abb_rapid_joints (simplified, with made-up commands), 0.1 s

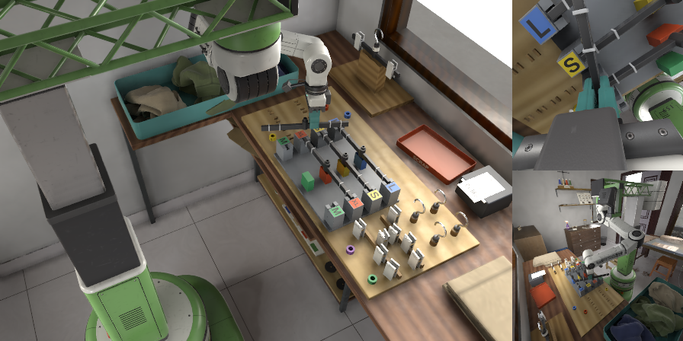R joints -89 77 114 109 -77 -72 -1, 629 170 137, -5 -12 -99, -38 -92 13, 9. Torso joints 557. Base. Camera -27 -802 1223, 28 60 -75, 90 -44 -2
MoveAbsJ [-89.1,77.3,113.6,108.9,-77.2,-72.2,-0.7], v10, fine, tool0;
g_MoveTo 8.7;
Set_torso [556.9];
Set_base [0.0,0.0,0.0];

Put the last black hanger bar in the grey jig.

MoveAbsJ [-87.2,78.4,115.7,113.7,-74.7,-72.0,1.9], v200, fine, tool0;
g_MoveTo 0.0;
Set_torso [558.4];
Set_base [0.1,-0.1,0.0];
